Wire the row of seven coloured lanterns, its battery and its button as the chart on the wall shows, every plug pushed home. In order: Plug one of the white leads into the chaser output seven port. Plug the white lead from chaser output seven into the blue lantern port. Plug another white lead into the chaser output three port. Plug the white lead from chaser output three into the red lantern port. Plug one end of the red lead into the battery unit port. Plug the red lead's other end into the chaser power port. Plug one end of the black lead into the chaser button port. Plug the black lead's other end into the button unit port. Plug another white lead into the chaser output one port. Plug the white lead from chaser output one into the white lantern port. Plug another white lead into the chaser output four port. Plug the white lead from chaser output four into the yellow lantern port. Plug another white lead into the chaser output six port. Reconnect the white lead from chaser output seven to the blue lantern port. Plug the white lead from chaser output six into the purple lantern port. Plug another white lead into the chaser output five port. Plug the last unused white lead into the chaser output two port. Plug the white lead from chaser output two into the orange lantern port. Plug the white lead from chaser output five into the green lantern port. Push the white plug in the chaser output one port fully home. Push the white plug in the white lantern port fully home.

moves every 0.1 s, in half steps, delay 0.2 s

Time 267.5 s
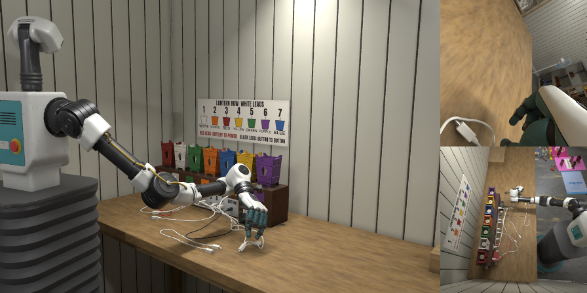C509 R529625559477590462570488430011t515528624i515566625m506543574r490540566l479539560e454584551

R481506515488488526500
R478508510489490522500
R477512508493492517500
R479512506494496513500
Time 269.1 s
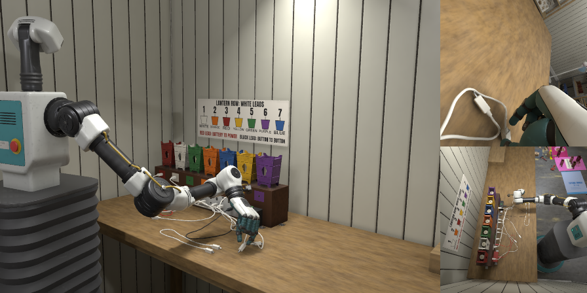C509 R522631560485597482574499432011t515528624i515566625m506543574r490540566l479539560e451585530

R496514501507502496500
R498508501
hold
hold
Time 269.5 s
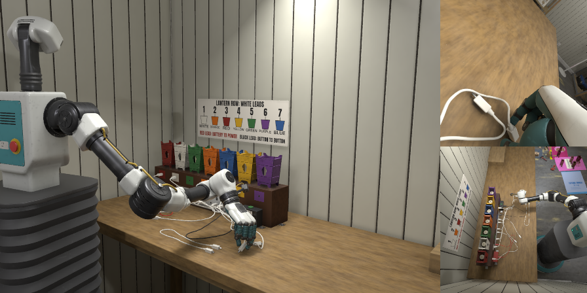C509 R521635560491599491571500430011t515528624i515566625m506543574r490540566l479539560e451583522

hold
Rt500505500i501495500
R498496501
Ri500495500
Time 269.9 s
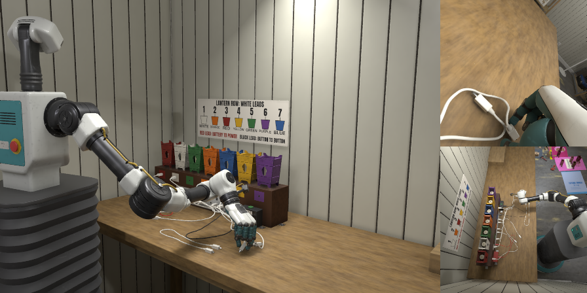C509 R521635559491599491572500430009t515529624i515565626m506543574r490540566l479539560e451583522

Rt500504500i500495500
Rt499504500i500495500
Rt500501500i500498500
Rt501504498i501495498m500500499r500500499l500500499
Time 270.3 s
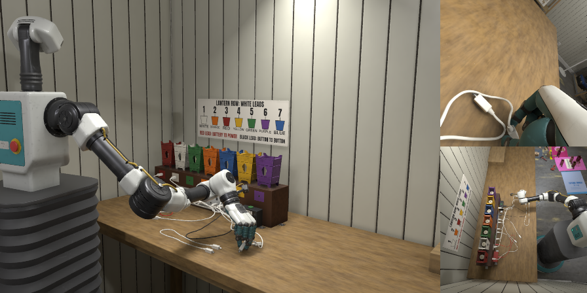C509 R521635560491599491572500430003t515534625i516559626m506543574r490540566l479539560e451583522

Rt501506497i501493497m500500497r500500497l500500497
Rt500508498i501492498
Rt500503500i501497500m500500497r500500497l501500497
Ri500499500m500500497r500500497
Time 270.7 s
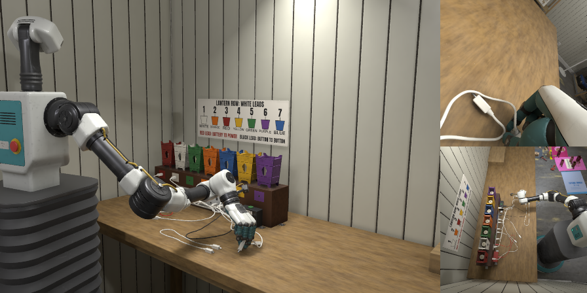C509 R521635560491599491572500430000t516539623i517553624m506543572r490540564l479539557e451583522

Rt500501500i500499500m500500497l500501498
Rm500500497r500501498
Rl500501499
Ri500498499m500501498l500501499
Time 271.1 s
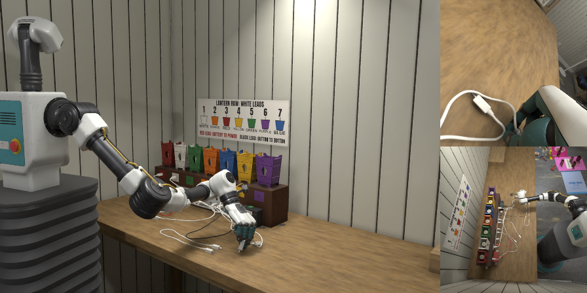C509 R521635560491599491572500430000t515540623i517552624m506543568r491540561l479540555e451583522

Rt499488501i498513501m500501505r500500504l500500503
Rm500501505
Rt500491501r499500504
Rm500500502l500500502
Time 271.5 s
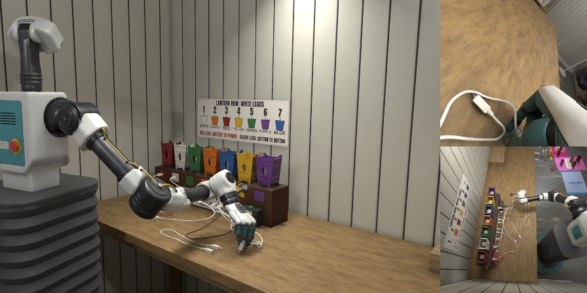C509 R521635560491599491572500430006t515531624i515561625m506544571r491540563l479540557e451583522

Rr500500502
Ri500501500
Rm500499501l500499501
hold
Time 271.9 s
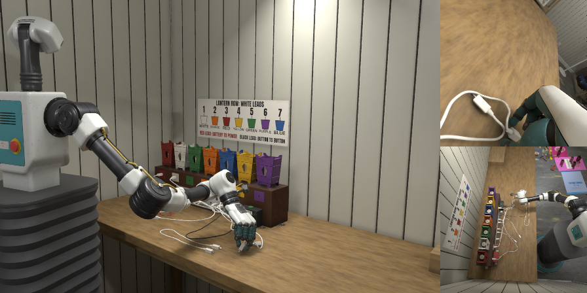C509 R521635560491599491572500430011t515528624i515565625m506544573r490540566l478540559e451583522

hold
hold
R501494502494500505500l501500500
R505490506483500514500
R505486512474500524500
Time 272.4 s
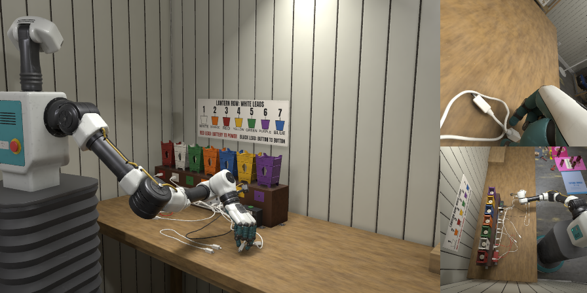C509 R522634560490599490572500430011t515528624i515565625m506544574r490540566l478539559e451584524

R506484516468500532500
R506484516465500534500
R504486516468500530500
R503486511472500525500
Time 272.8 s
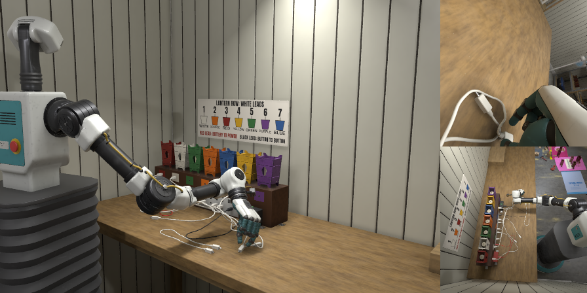C509 R523631561469590469571500430011t515528624i515565625m506544574r490540566l479539559e452586549

R502488507477500520500
R499492504483500514500
R498494501
hold
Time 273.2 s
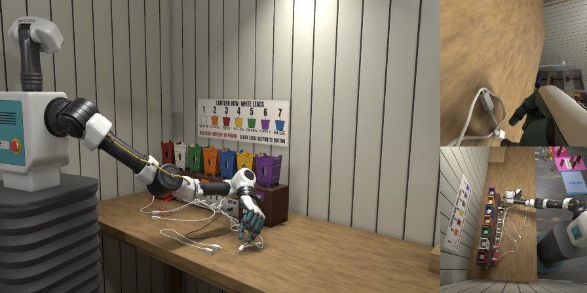C509 R523629563455577454571500430011t515528624i515565625m506544574r490540566l479539559e455578568

hold
hold
hold
hold
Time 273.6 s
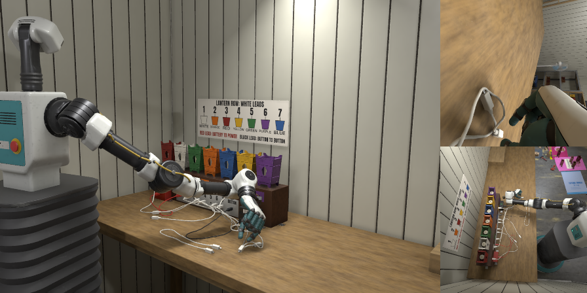C509 R523629563455576454571500430011t515528624i515565625m506544574r490540566l479539559e455578569

hold
R494496498
hold
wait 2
R495498496505490497500
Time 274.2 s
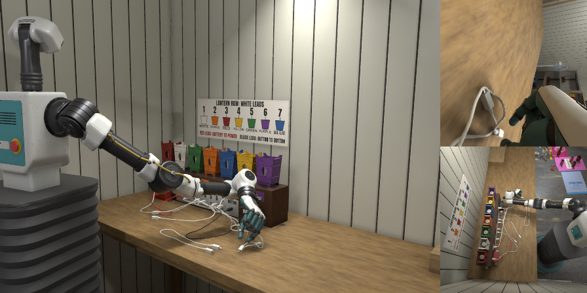C509 R523629563455576454571500430011t515528624i515565625m506544574r490540566l479539559e455578568

R492502493510478495500
R488506490510474493500
R488506492513474491500
R489506495513472491500
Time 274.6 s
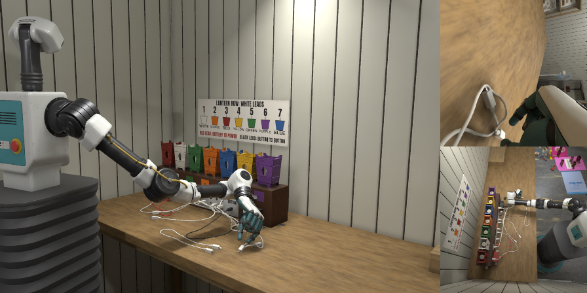C509 R523631562464580453580500440011t515528624i515565625m506544574r490540566l479539559e451586557

R489506495510474493500
R490510493509480496500
R490512491507486498500
R492512491
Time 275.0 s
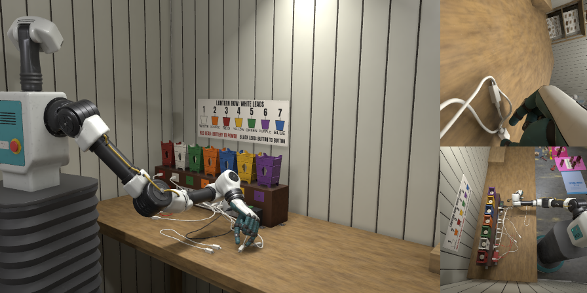C509 R521633561477586454590501456011t515528624i515565625m506544574r490540566l479539559e448590541

R493510494501498498500
R497504497
hold
hold
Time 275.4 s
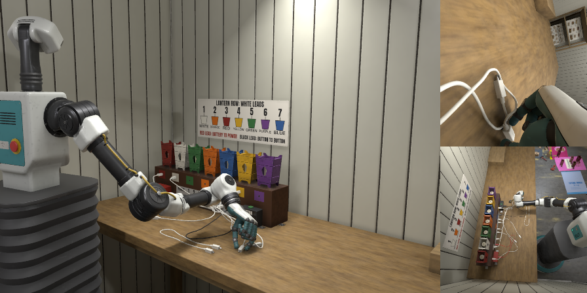C509 R520636559480587454591500459011t515528624i515565625m506544574r490540566l479539559e447591537

hold
hold
hold
R499496502
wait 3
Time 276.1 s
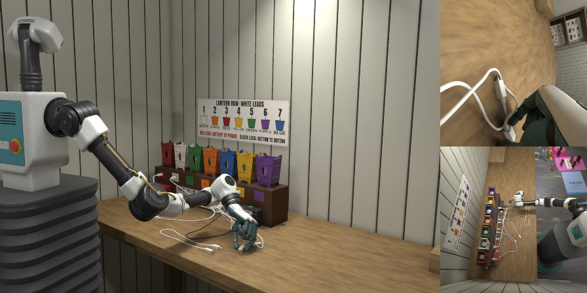C509 R521636559480587455591500459011t515528624i515565625m506544574r490540566l479539559e447591538

Rt500505500i500495500
hold
Rt500505500i501494500
Rt500505500i501494500
Rt500504500i501495500
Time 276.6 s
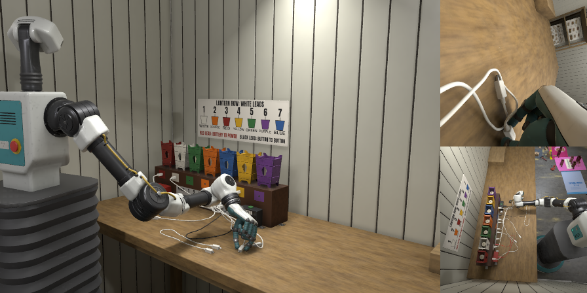C509 R520636559480587455591500459005t515532624i515561626m506543574r490540566l479539559e447591538

Rt500502499i500497499
Rt501506497i501493497m500500499r500500499l500500499
Rt501511496i502489496m500500497r500500497l500500497
Rt501513496i502489496
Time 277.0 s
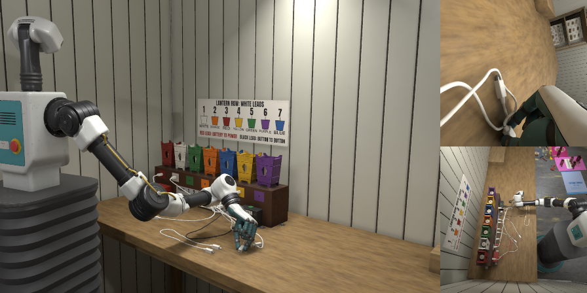C509 R520636559480587454591500459002t515534625i516558626m506543574r490540566l479539559e447591538

Rm500500497r500500497l501500497
Rm500500497r500500497
Rm500500497l501501498
Rm500500497r500500497l500500498
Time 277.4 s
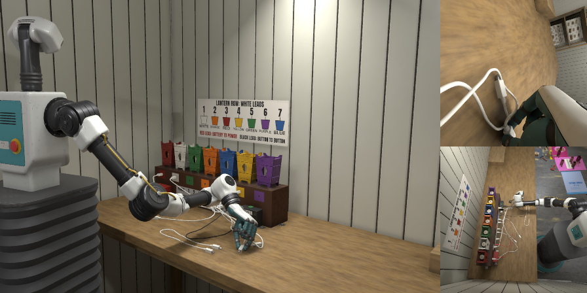C509 R520636559480587455591500459000t515535624i516557625m507544570r490540562l479539556e447591538

hold
Rm500500497r500500497l500500498
R498490501t502518494i503483493m500500497r499501498
R499476502t503523491i504478490m500500497l500501499
R501456502500494500500m500501498r500501499l500501499
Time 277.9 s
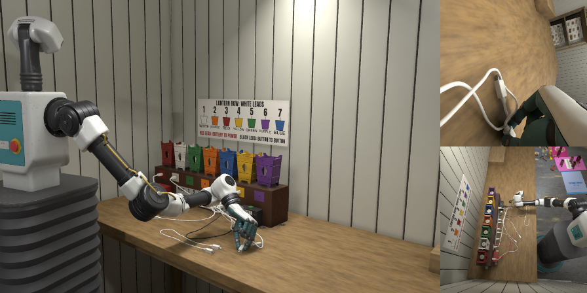C509 R520636559479587455591500459000t515535624i516557625m507544566r491540558l479540553e447591538

R501436504500482500500t503523491i504477490m500501498r500501499
R500420506500468500500r500501499l500501499
R500410506500456500500
R496418522500450506500
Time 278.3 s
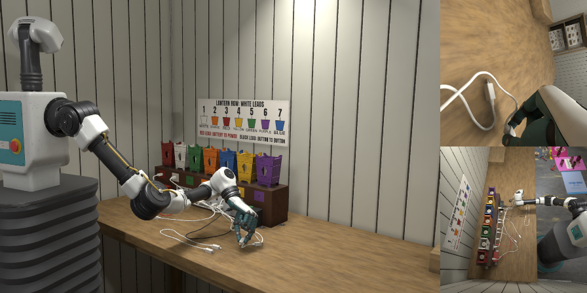C509 R521625560484587453595500468000t515536624i516556625m507545563r490541557l479541552e450586530

R488432549498446514500r500501499
R482446568496446520500
R479456577496446522500
R476466576496446522500
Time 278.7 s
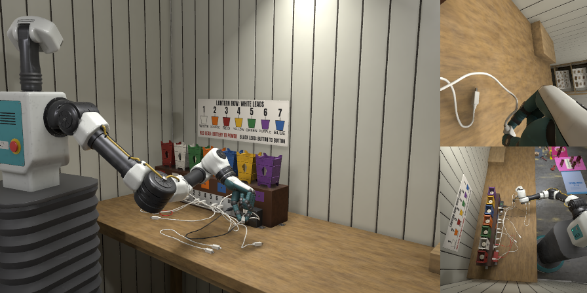C509 R520609567498586449600506506000t515536624i516556625m507545563r490542556l478542551e456578523

R472470575498444520500
R471474571499444516500
R470474568500444515500
R468478566500444515500
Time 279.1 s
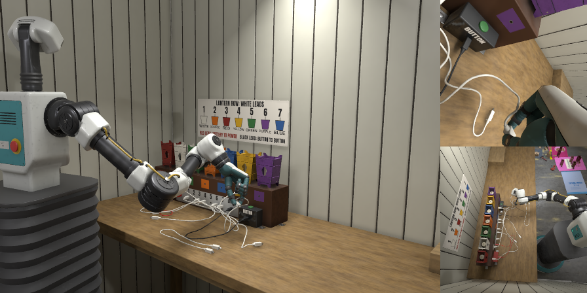C509 R516602584507585447586522546000t515536624i516556625m507545563r490543556l478542551e455581532

R466480565503442511500
R466484561504442509500
R462486558504442507500
R460488557507442504500
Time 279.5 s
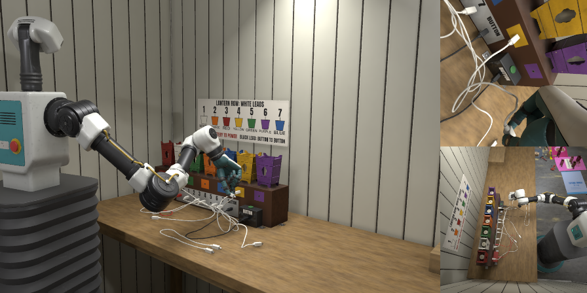C509 R510598598521586454556528578000t515536624i516556625m507545563r490543556l478542551e455583538

R462490553510444503500
R464496552510444501500
R466500551511442499500
R466504551513442498500
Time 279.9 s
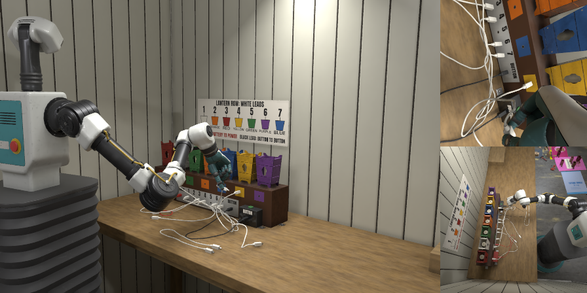C509 R502597611535589470517525595000t515536624i516556625m507545563r490543556l478542551e455583538

R468508551516444496500
R473516550516446494500
R477520552519446493500
R480524553521446492500
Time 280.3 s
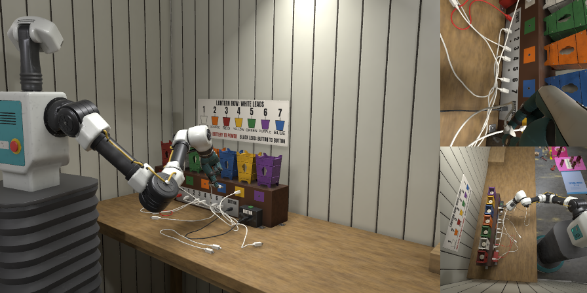C509 R496598623545589497475516596000t515536624i516556625m507545563r490543556l478542551e454583536

R482530553524446490500
R489532553524450488500
R494532555524456488500
R503522547519468491500
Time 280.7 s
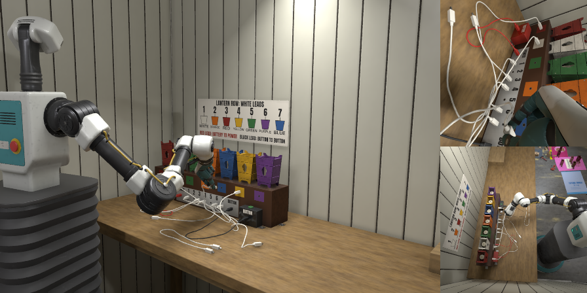C509 R492604636546583530439505579000t515536624i516556625m507545563r490543556l478542551e452586537

R511508534
R514500523502496499500
R512498516
R508496509
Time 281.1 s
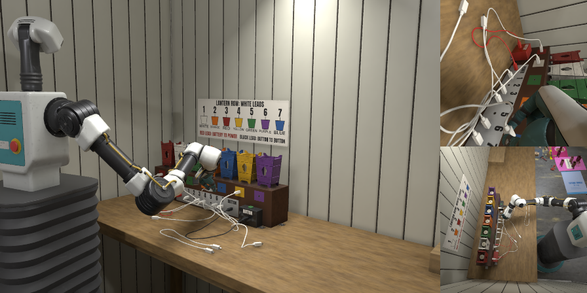C509 R493608646543577547426500567000t515536624i516556625m507545563r490543556l478542551e450588545

hold
hold
hold
hold
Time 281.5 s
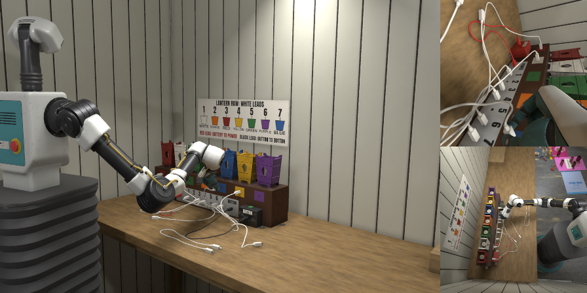C509 R495608648543577548425500567000t515536624i516556625m507545563r490543556l478542551e450588547

R499498504500502500500
R504498509499504502500
R505496510
R505494510
R504496507
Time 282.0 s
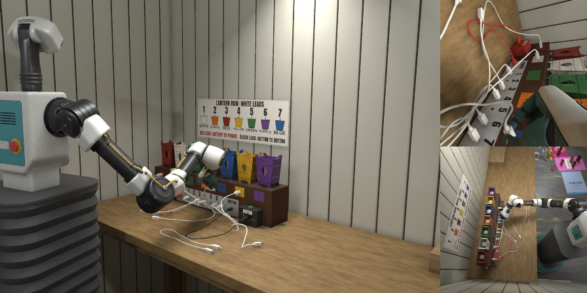C509 R496609649543577547427500568000t515536624i516556625m507545563r490543556l478542551e450588550

R502496507
R503496505
R503496505
hold
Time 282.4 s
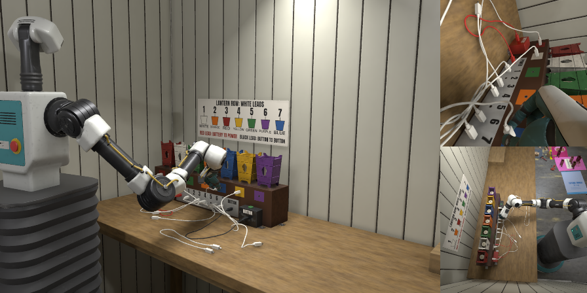C509 R497609651543577547427500568000t515536624i516556625m507545563r490543556l478542551e450588552

hold
R500496500
hold
hold
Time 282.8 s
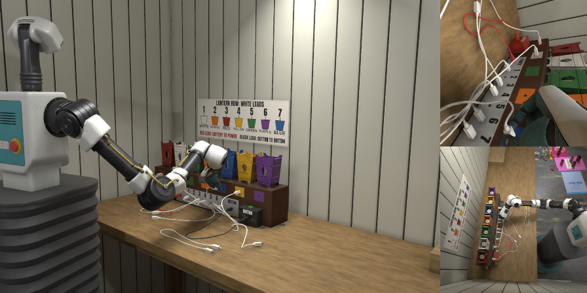C509 R498609651543577547427500568000t515536624i516556625m507545563r490543556l478542551e450588553

R501496502t503524490i504476489
R505496504
Ri504476489
R501496504
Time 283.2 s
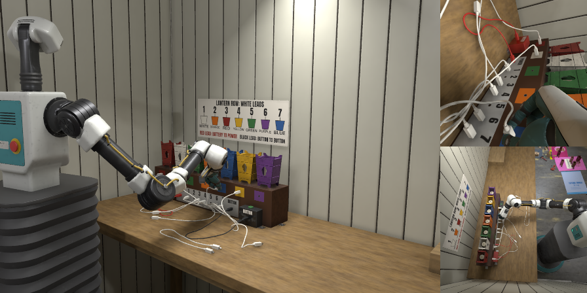C509 R498609651543577547427500568000t516536624i518556626m507545563r490543556l478542551e450588554

hold
hold
R503496505
R505496510
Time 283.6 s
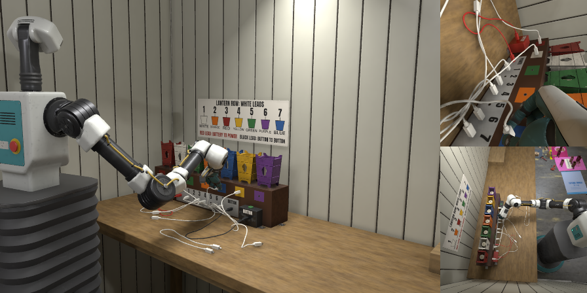C509 R498608651543578547427500568000t515536624i517556625m507545563r490543556l478542551e450588554

R507496510
R509498511
R511498514501502498500
R511498514
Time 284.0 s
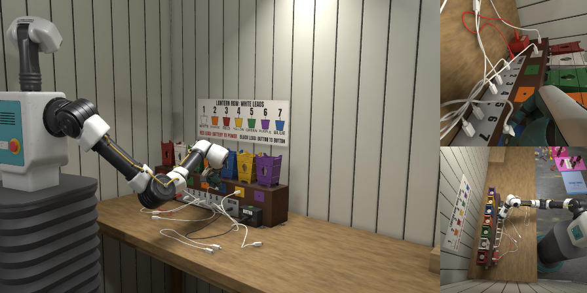C509 R499608652542578546426500568000t516536624i517556625m507545563r490543556l478542551e450587555

hold
R508498509
hold
hold
